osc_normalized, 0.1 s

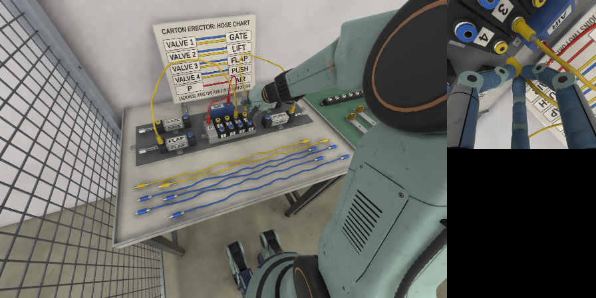R 561 -74 126, 70 13 -71, 68 21 71, 7, tips 0 -17 147, 11 3 146, -7 0 143. Base. Head -17 53. Camera 52 188 553, 58 -18 -80, -29 -96 0

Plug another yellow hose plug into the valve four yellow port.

[0.001, 0.000, -0.018, -0.004, -0.002, 0.000, 1.00, 0.000, 0.000, 0.000, 0.000, 0.000, 0.000, 0.000, 0.000, 0.000, 0.000, 0.000, 0.000, 0.000, 0.000]
